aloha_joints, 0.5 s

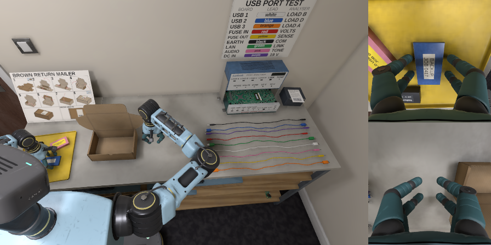R joints 63 51 -60 105 76 -102 -43, 471 -231 1009, 0 0 -100, 0 100 0, 26, tips 19 -21 131, 19 21 131, -19 21 131, -19 -21 131. L joints 91 62 -120 98 86 -62 40, 453 329 872, 0 0 -100, -100 -5 0, 63, tips 19 40 131, 19 -40 131, -19 -40 131, -19 40 131. Torso joints 763. Base. Camera -60 -315 1849, 59 -7 -80, -8 -100 3
[1.593, 1.080, -2.090, 1.712, 1.506, -1.075, 0.698, 0.56, 0.019, 0.040, 0.131, 0.019, -0.040, 0.131, -0.019, -0.040, 0.131, -0.019, 0.040, 0.131, 1.091, 0.892, -1.042, 1.827, 1.318, -1.776, -0.743, 0.23, 0.019, -0.021, 0.131, 0.019, 0.021, 0.131, -0.019, 0.021, 0.131, -0.019, -0.021, 0.131, 0.763, 0.000, 0.000, 0.000]

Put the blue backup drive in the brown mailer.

[1.587, 1.080, -2.090, 1.711, 1.500, -1.065, 0.700, 0.48, 0.019, 0.035, 0.131, 0.019, -0.035, 0.131, -0.019, -0.035, 0.131, -0.019, 0.035, 0.131, 1.091, 0.892, -1.042, 1.827, 1.318, -1.775, -0.744, 0.23, 0.019, -0.021, 0.131, 0.019, 0.021, 0.132, -0.019, 0.021, 0.132, -0.019, -0.021, 0.131, 0.763, 0.000, 0.000, 0.000]
